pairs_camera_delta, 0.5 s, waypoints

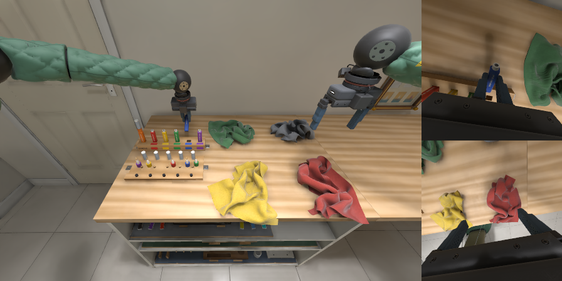R 383 -49 482, 0 77 64, 100 -2 2, 110. L -123 -109 789, 0 64 77, 100 0 0, 19. Base. Camera 532, 0 -77 -64

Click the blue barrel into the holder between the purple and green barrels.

R: rotation rx=+0.0 ry=+0.0 rz=+0.0 | L: position x=+11 y=+22 z=-82 rotation rx=+32.8 ry=-0.1 rz=+0.1 grip=-19 | base forward=+0 left=+0 turn_left=+0.0
